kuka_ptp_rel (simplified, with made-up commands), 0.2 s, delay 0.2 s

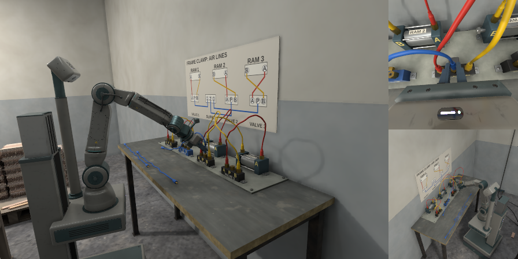R joints -1 7 -8 117 52 19 -63, 605 -9 92, 70 16 -70, 22 -98 -1, 13. Torso joints 288. Base. Camera 227 -1091 429, 29 94 -20, 95 -30 -4

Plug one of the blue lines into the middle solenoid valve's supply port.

PTP_REL {A1 0.84, A2 0.67, A3 0.87, A4 0.65, A5 2.96, A6 -0.81, A7 -3.12}
GRIP(0.0)
